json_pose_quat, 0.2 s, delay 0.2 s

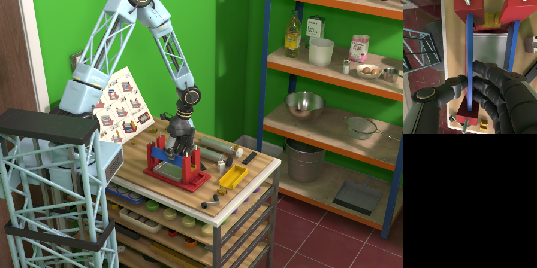R 447 -215 135, -14 19 -97, 92 -35 -20, 3, tips 0 -15 175, 30 11 178, 0 12 178, -30 13 178. Base. Camera -1331 -819 1347, 83 23 -51, 27 -96 0
{"arm": {"position": [0.447, -0.215, 0.135], "rotation": [0.117, -0.820, -0.560, 0.005], "gripper": 0.003, "thumb": [0.000, -0.015, 0.175], "index": [0.030, 0.011, 0.178], "middle": [0.000, 0.012, 0.178], "ring": [-0.030, 0.013, 0.178]}, "base": [0.000, 0.000, 0.000]}

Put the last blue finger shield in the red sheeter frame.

{"arm": {"position": [0.448, -0.216, 0.133], "rotation": [0.133, -0.821, -0.555, 0.023], "gripper": 0.000, "thumb": [0.000, -0.005, 0.172], "index": [0.030, 0.002, 0.175], "middle": [0.000, 0.004, 0.175], "ring": [-0.030, 0.006, 0.175]}, "base": [0.000, 0.000, -0.001]}
